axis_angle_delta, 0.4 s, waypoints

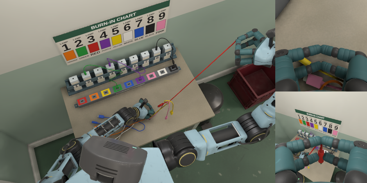R 298 -508 1445, 82 43 -38, 47 -88 0, 0, tips 19 -5 109, 19 6 109, -19 10 109, -19 -11 108. L 404 -272 814, 23 -68 -69, -94 -33 2, 0, tips 19 4 108, 19 -6 109, -19 -5 108, -19 5 108. Base. Camera -39 -49 2125, 39 -14 -91, -36 -93 -1

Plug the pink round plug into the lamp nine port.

right position: 0.0 -0.3 0.7; rotation: -0.96 0.05 -0.29 0.4; thumb: 0.0 0.6 -0.4; index: 0.0 -0.8 -0.7; middle: 0.0 -0.8 -0.5; ring: 0.0 0.8 -0.5
left position: 0.0 0.1 -0.2; rotation: -0.36 -0.86 -0.35 1.4; thumb: 0.0 -0.5 -0.4; index: 0.0 0.8 -0.6; middle: 0.0 0.8 -0.6; ring: 0.0 -0.8 -0.5
base: 0.0 0.0 0.0
